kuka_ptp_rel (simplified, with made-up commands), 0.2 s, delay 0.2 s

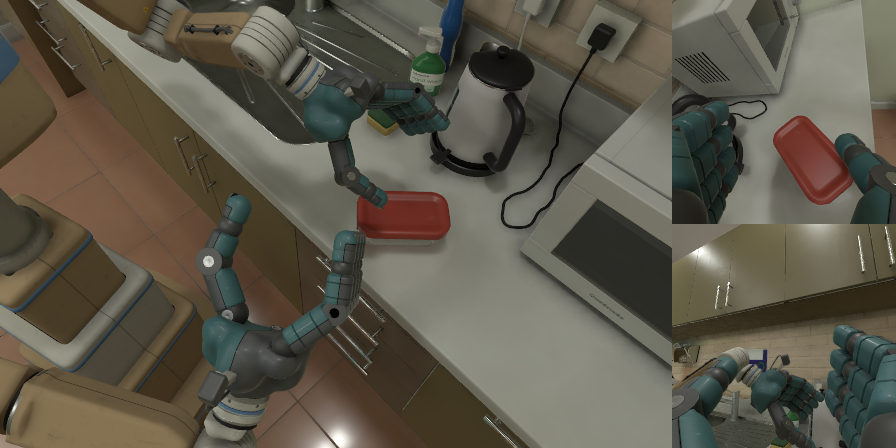R joints 40 -5 41 122 -91 -12, 545 123 326, -13 83 54, 99 16 0, 107, tips 0 -68 181, 43 65 183, 14 65 183, -14 65 183, -43 65 183. L joints 1 32 121 12 -68 92, 569 396 196, 79 14 -59, -8 -94 -34, 120, tips 0 74 180, 43 -71 184, 14 -71 184, -14 -71 184, -43 -71 184. Torso joints 668. Camera 703 -85 757, -24 48 -84, 88 48 2

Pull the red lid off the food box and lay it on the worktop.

R: PTP_REL {A1 -0.10, A2 -0.04, A3 0.23, A4 -0.06, A5 0.07, A6 0.10}
R: GRIP(108.3)
L: PTP_REL {A1 5.04, A2 0.05, A3 -3.88, A4 2.86, A5 -7.31, A6 8.42}
L: GRIP(119.6)
